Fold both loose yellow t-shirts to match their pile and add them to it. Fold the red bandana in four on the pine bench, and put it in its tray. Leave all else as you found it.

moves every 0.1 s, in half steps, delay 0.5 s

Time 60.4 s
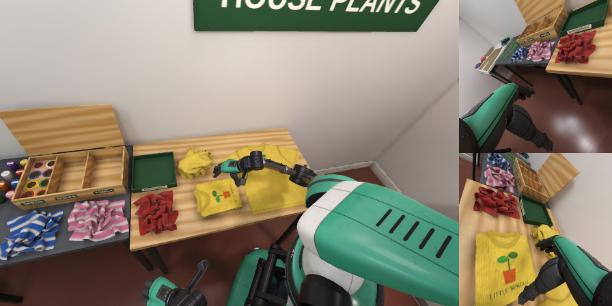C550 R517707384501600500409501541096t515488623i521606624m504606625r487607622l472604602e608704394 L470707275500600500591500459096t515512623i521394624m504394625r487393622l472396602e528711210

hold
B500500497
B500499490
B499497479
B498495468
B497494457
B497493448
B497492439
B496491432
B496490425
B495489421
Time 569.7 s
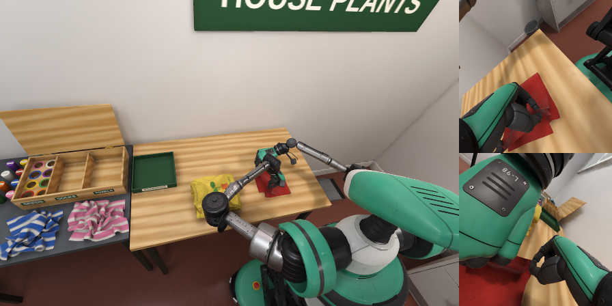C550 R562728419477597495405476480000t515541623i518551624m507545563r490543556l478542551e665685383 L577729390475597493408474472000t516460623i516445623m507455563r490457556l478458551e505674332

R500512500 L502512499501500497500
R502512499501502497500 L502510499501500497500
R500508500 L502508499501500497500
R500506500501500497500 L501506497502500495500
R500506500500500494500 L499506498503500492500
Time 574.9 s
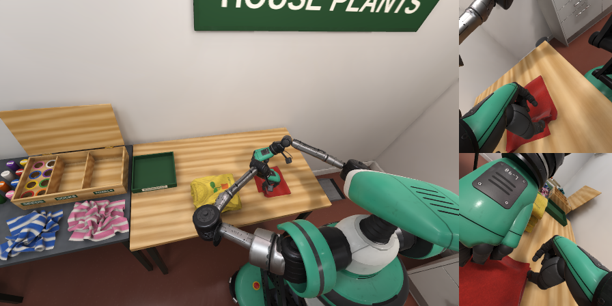C550 R560728419492600499402492479011t515528625i515565626m507543574r490541566l478539560e659679385 L575729388496600499404496471020t515477624i515429625m506456574r490460566l478461559e499676320

L471500503494500513500
L473498502495500515500
L478498500497500514500
L483498500496500512500
L487500501496500512500
L492500501496500512500e506488515
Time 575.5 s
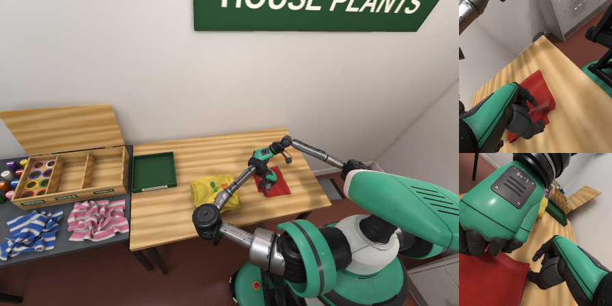C550 R560728419492600499402492479011t515528625i515565626m507543574r490541566l478539560e659679384 L569729389489599497405488471020t515477624i515429625m506456574r490460566l478461559e499675321

L496504500497500510500
L498506501
L499512498
L497516499
L497520499
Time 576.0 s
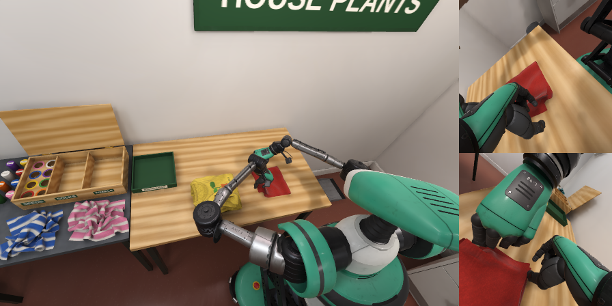C550 R560728419492600499402492479011t515528625i515565626m507543574r490541566l478539560e659679384 L563729390478597493407477472020t515477624i515429625m506456574r490460566l478461559e499673323

L499520498
L500520500
L500518500
L500514500
L500510500
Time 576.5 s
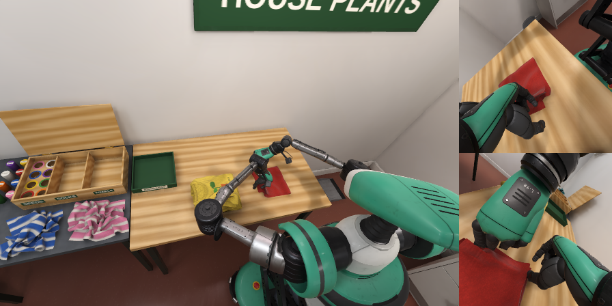C550 R560728419492600499403492479011t515528625i515565626m507543574r490541566l478539560e659679384 L562731390473596492408472472020t515477624i515429625m506456574r490460566l478461559e500673324

hold
L499502498
hold
L500502496
Li500499500
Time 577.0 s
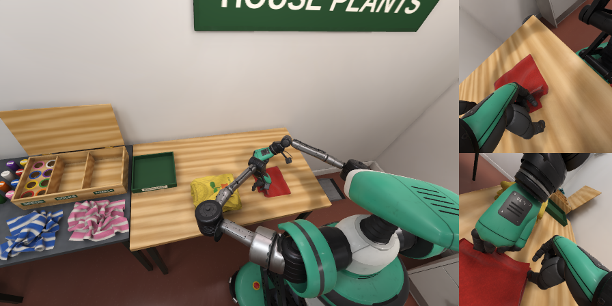C550 R560728419492600499402492479011t515528625i515565626m507543574r490541566l478539560e659679384 L562736389473596492408472472020t515477624i515429625m506456574r490460566l478461559e500674324

L501500493
L503500490i500498500
L502500488
L504500488
L504500488
L504500488i499499501
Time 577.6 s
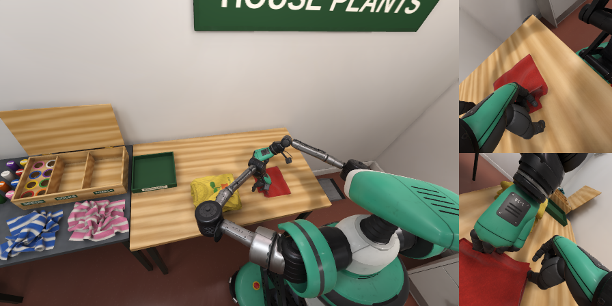C550 R560728419492600499402492479011t515528625i515565626m507543574r490541566l478539560e659679384 L562736389474596493408473472019t515477624i515430625m506456574r490460566l478461559e500675323

L504500488
L504502488
L504502488
L504502488
L504502488
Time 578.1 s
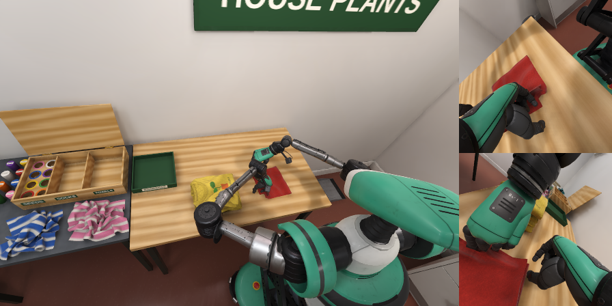C550 R560728419492600499402492479011t515528625i515565626m507543574r490541566l478539560e659679384 L563736387474596492408473472020t515478624i515429625m506456574r490460566l478461559e499675322

L503502490i500498500
L501502493
L501502493i501498500
hold
hold
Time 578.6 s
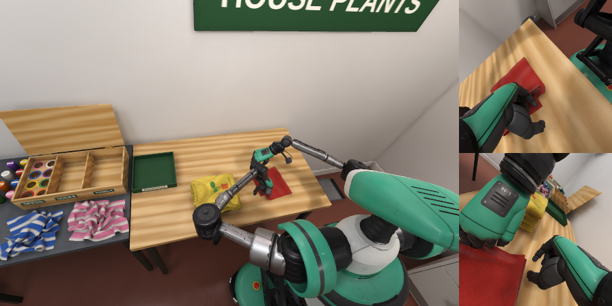C550 R560728419492600499402492479011t515528625i515565626m507543574r490541566l478539560e659679384 L563736384474596493408473472020t515478624i514429626m506457574r490460566l478461559e498675320

hold
L499500498
L499496498
L499492498i500499500
L498486501
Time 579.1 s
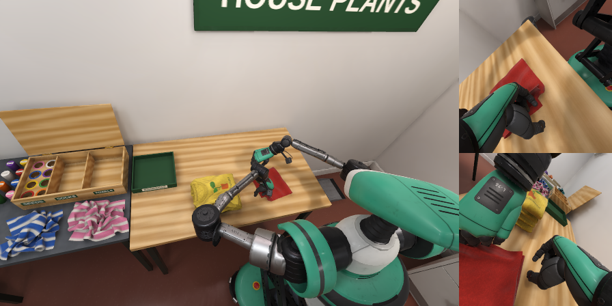C550 R560728419492600499403492479011t515528625i515565626m507543574r490541566l478539560e659679384 L564736382474596493408473472020t515478624i515429625m506457574r490460566l478461559e498675320

L498480501i499501500
L497476499
L497472499
L497472499i500501500
L500480500
L500492500
hold
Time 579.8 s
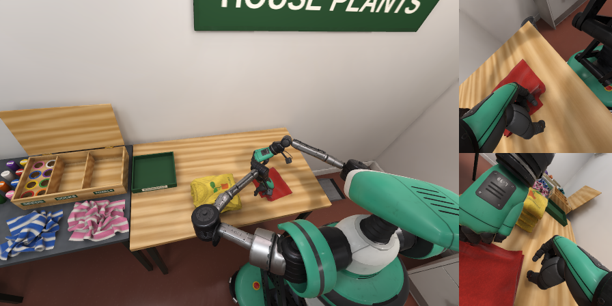C550 R560728419492600499403492479011t515528625i515565626m507543574r490541566l478539560e659679384 L564734382474596492408472472020t515478624i515428625m506456574r490460566l478461559e498674319

hold
R513494499498498501500t501499500i500501500 L499482498499496498500
R525490498499496503500 L497464497500494496500
R534488499499494503500t500498500i499502500 L495452498502492495500
R534490499499494503500 L494454496503492497500e489478489
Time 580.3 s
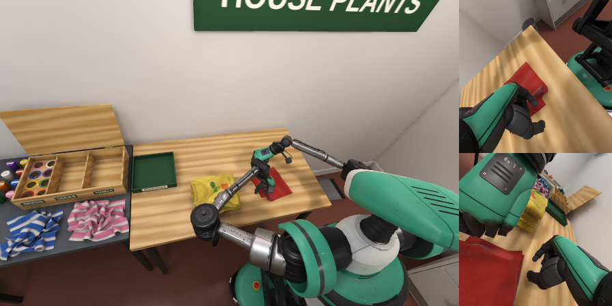C550 R560728419492600499402492479011t515528625i515565626m507543574r490541566l478539560e659679384 L563729382473596492408472472020t515478624i515428626m506457574r490460566l478461559e497672319

R534490499499496503500t500498500i500502500 L492456497501492497500
R532492498501496502500 L490458497500492496500
R532492498501494502500t500498500i500502500 L490458496500492496500
R531494496499494503500 L487460494501492497500
R533494495t500498500i500502500 L487464494501492497500
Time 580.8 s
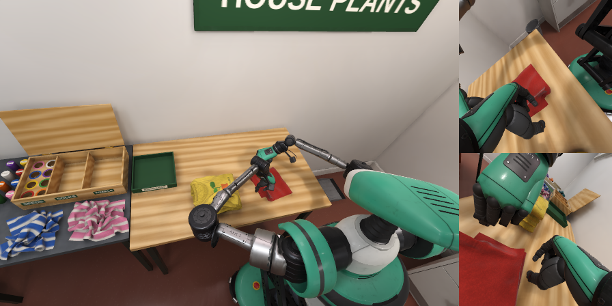C550 R565727418490600498403490477013t515527624i515566626m507543574r490541566l478539560e663679385 L562722381476597492409475468020t515478624i515428626m506457574r490460566l478461559e496670318

R533496495498496501500 L488466496500492496500
R531496496499494503500t500498500i500502500 L485470495502490495500
R528498495499494503500t500498500 L483470496504488494500
R530500494499494503500 L481472495504488494500
R529500493499494503500 L478472494504488494500
